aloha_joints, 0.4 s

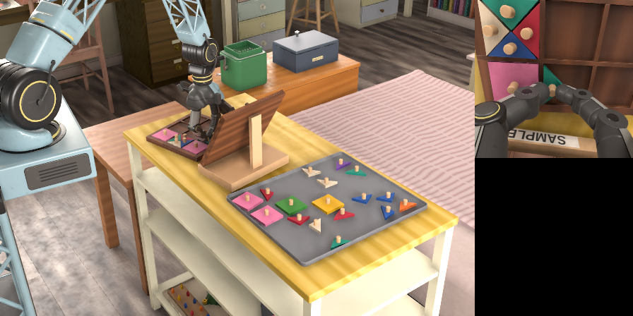R joints -26 46 2 112 -3 21 5, 589 278 45, 1 0 -100, 91 42 1, 5, tips 0 -17 176, 30 126 156, 0 11 179, -30 126 156. Torso joints 575. Base. Camera -34 -1352 983, 35 79 -51, 90 -43 -4
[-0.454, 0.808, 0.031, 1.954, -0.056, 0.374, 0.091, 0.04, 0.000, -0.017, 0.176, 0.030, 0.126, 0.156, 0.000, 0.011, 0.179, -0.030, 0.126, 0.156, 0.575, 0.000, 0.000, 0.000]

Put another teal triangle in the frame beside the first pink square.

[-0.453, 0.809, 0.031, 1.956, -0.056, 0.372, 0.090, 0.06, 0.000, -0.025, 0.176, 0.030, 0.128, 0.154, 0.000, 0.020, 0.179, -0.030, 0.128, 0.153, 0.575, 0.000, 0.000, 0.000]
